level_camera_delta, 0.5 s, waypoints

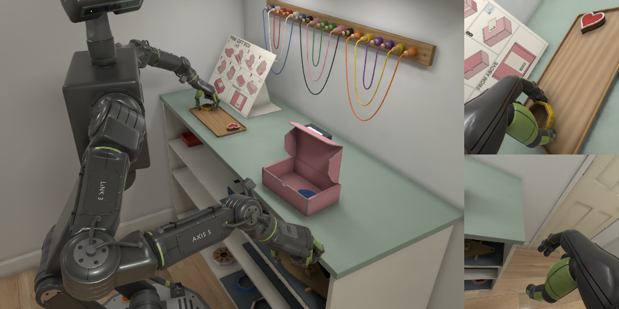R 131 690 694, 10 98 18, 99 -10 2, 62, tips 15 8 124, 24 85 126, 7 85 126, -10 41 66, -21 39 60. L -130 776 1738, 0 100 0, -100 0 5, 49, tips 15 -11 124, 23 -71 125, 6 -79 125, -10 -40 58, -21 -40 53. Base. Camera 1614, -1 51 86, 100 2 0

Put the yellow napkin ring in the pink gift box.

R501500502500500500501t500500500i500500500m500500500l500500500 L493451501500500500485t501483498i500503499m500511498r499498498l500499498 B500499500
